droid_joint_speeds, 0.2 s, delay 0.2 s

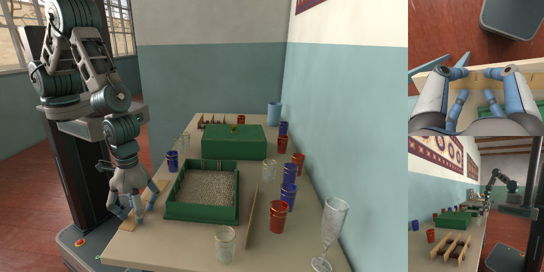R joints 70 -66 46 116 0 18 -66, 454 -179 19, 0 0 -100, 47 88 0, 53, tips 0 -35 158, 35 0 158, 0 37 158, -37 0 158. Torso joints 567. Base. Camera 933 -508 481, -52 76 -39, 83 56 -2

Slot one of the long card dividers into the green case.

[0.08, 0.05, 0.01, 0.00, 0.00, -0.01, -0.30, 0.76, 0.000, 0.000, 0.000, 0.000, 0.000, 0.000, 0.000, 0.000, 0.000, 0.000, 0.000, 0.000, 0.000, 0.000, 0.000, 0.00]
